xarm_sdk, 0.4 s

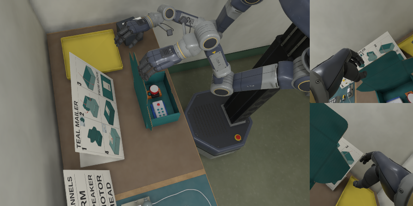R 626 -221 219, 66 19 -73, 70 20 69, 70, tips 15 5 125, 23 89 126, 6 89 126, -10 40 66, -22 39 60. L 587 24 353, 33 0 -94, -94 1 -33, 25, tips 15 -27 124, 21 -67 125, 4 -67 125, -12 -68 122, -28 -70 109. Base. Camera 735 460 1058, -17 -39 -90, -96 28 6
right.set_servo_cartesian([625.6, -220.8, 218.9, 136.6, -0.1, 105.9])
right.set_gripper_position(617)
right.move_thumb(14.5, 4.5, 124.6)
right.move_index(23.5, 89.4, 125.8)
right.move_middle(6.4, 89.0, 125.6)
right.move_ring(-9.8, 40.4, 66.2)
right.move_little(-21.5, 38.9, 59.6)
left.set_servo_cartesian([587.0, 24.4, 353.2, -160.7, 0.4, -90.7])
left.set_gripper_position(223)
left.move_thumb(15.1, -26.9, 124.3)
left.move_index(20.9, -66.9, 125.1)
left.move_middle(4.1, -67.3, 124.8)
left.move_ring(-12.4, -68.2, 121.7)
left.move_little(-27.6, -70.2, 109.0)
base.move(0.0, 0.0, 0.0)

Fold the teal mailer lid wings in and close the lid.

right.set_servo_cartesian([643.9, -217.3, 218.7, 135.1, 0.1, 104.1])
right.set_gripper_position(616)
right.move_thumb(14.6, 4.4, 124.6)
right.move_index(23.5, 89.5, 125.8)
right.move_middle(6.4, 89.2, 125.7)
right.move_little(-21.1, 39.3, 59.3)
left.set_servo_cartesian([599.1, -6.8, 357.6, -160.0, 0.3, -89.9])
left.set_gripper_position(226)
left.move_thumb(15.2, -26.5, 124.3)
left.move_index(20.9, -67.4, 125.1)
left.move_middle(4.1, -67.6, 124.8)
left.move_ring(-12.5, -68.4, 121.7)
left.move_little(-27.5, -70.1, 109.0)
base.move(0.2, -0.1, 0.0)
